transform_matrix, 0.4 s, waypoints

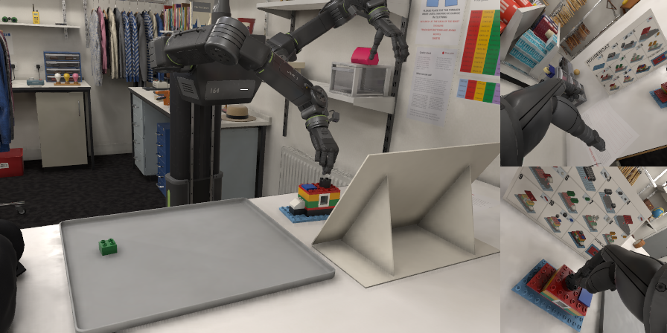R 552 39 125, -1 0 -100, 96 -30 -1, 0, tips 12 35 104, 20 40 105, 5 42 105, -8 35 51, -18 34 46. L 499 300 424, 0 0 -100, -100 0 0, 81, tips 13 10 103, 18 -89 104, 3 -89 105, -11 -90 102, -24 -88 86. Base. Camera 1326 -808 471, -76 58 -29, 59 81 5
right matrix: 0.296 0.955 -0.006 0.552 0.955 -0.296 0.001 0.039 -0.001 -0.006 -1.000 0.125; gripper: 0.000; thumb: 0.012 0.035 0.104; index: 0.020 0.040 0.105; middle: 0.005 0.042 0.105; ring: -0.008 0.035 0.051; little: -0.018 0.034 0.046
left matrix: 0.002 -1.000 0.001 0.499 -1.000 -0.002 -0.001 0.300 0.001 -0.001 -1.000 0.424; gripper: 0.081; thumb: 0.013 0.010 0.103; index: 0.018 -0.089 0.104; middle: 0.003 -0.089 0.105; ring: -0.011 -0.090 0.102; little: -0.024 -0.088 0.086
base: 0.000 0.000 0.000

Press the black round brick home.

right matrix: 0.295 0.955 0.007 0.553 0.955 -0.295 -0.001 0.038 0.001 0.007 -1.000 0.113; thumb: 0.014 0.038 0.102; middle: 0.005 0.041 0.104; ring: -0.008 0.034 0.051; little: -0.017 0.034 0.046
left matrix: 0.002 -1.000 0.001 0.499 -1.000 -0.002 0.000 0.300 0.000 -0.001 -1.000 0.424
